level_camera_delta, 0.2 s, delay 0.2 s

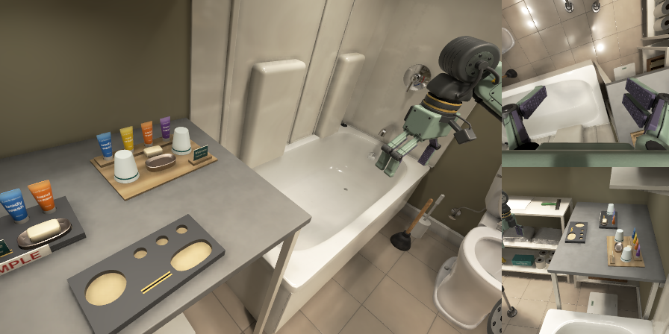R 406 320 512, 0 100 0, -91 0 -41, 120. Base. Camera 1408, 8 58 81, 99 -14 0

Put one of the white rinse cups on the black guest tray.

R500531500500500500500
